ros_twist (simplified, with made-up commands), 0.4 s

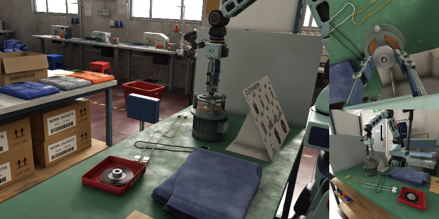R 508 -109 243, 0 0 -100, -1 -100 0, 57. Base. Camera 64 1067 520, 48 -82 -31, -86 -51 5

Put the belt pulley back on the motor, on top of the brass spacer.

twist: {linear: {x: 0.000, y: 0.000, z: -0.014}, angular: {x: 0.00, y: 0.00, z: 0.00}}
gripper: {position: 0.048}
cmd_vel: {linear: {x: 0.000, y: 0.000}, angular: {z: 0.000}}
